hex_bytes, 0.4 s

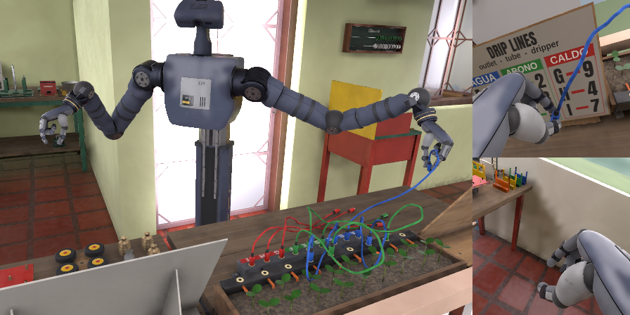R -628 396 1269, 5 92 -39, -84 -17 -52, 15, tips 15 25 124, 15 68 126, 6 43 74, -10 40 66, -21 39 59. L 626 373 1110, -21 96 -17, -67 -2 74, 1, tips 13 -35 124, 16 -58 127, 7 -45 63, -10 -43 56, -22 -41 52. Base. Camera 611, 1 32 95, 100 -4 0

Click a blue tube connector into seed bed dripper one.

800800800800800800D82800800800800800800800800800800800800800800800BDC85898F80BABE82CFFF8037C57E68048247EC800800800800800800800800800800800800
